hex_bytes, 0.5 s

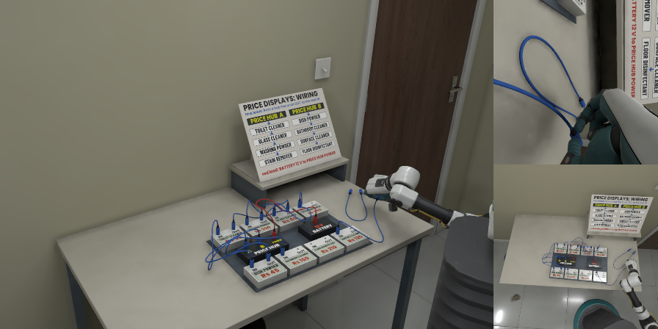R 509 858 1557, 31 76 57, -88 0 48, 1, tips 18 34 106, 18 57 108, 6 44 66, -9 40 58, -21 40 53. Base. Camera 899, 1 42 91, 100 -2 0

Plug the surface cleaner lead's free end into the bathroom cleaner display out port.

7EA83C7B27F186C831FF880080080080080080080180D7DC7F981F7DC7FD80A7EE800800800
